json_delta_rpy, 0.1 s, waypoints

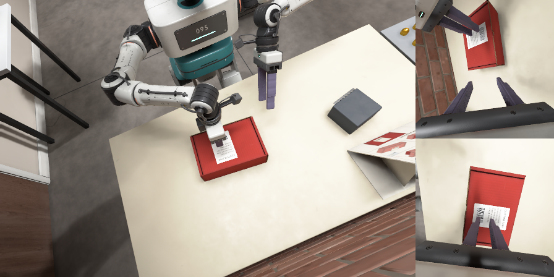R 530 -105 940, 1 0 -100, 100 -9 1, 27. L 489 97 988, 54 -23 -81, -82 7 -57, 70. Base. Camera 856 -135 1673, -43 0 -91, 35 92 -17

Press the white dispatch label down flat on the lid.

{"right": {"position": {"x": -19.2, "y": -43.4, "z": 28.8}, "rotation": {"roll": 0.1, "pitch": 0.5, "yaw": 0.7}, "grip": 0.43}, "left": {"position": {"x": -0.4, "y": -0.3, "z": 0.5}, "rotation": {"roll": 0.2, "pitch": -0.2, "yaw": 0.0}}, "base": {"forward": -0.6, "left": 0.0, "turn_left": 0.0}}
